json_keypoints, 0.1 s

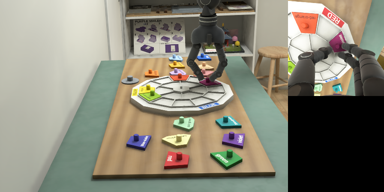R 598 -156 70, 1 0 -100, -93 -36 0, 21, tips 0 -22 176, 15 26 178, -15 16 177. Base. Camera 264 1133 510, 38 -85 -36, -92 -39 -4
{"arm": {"points": [597.1, -155.7, 189.7, 616.8, -148.5, 69.8, 578.7, -163.3, 69.6], "thumb": [0.0, -21.9, 176.3], "index": [15.2, 26.5, 178.3], "middle": [-15.2, 16.3, 176.5]}, "base": [0.0, 0.0, 0.000]}

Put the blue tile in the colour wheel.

{"arm": {"points": [597.5, -157.4, 205.8, 619.7, -149.3, 85.8, 576.4, -166.1, 85.7], "thumb": [0.0, -25.1, 176.2], "index": [15.2, 24.2, 178.3], "middle": [-15.2, 22.6, 177.7]}}
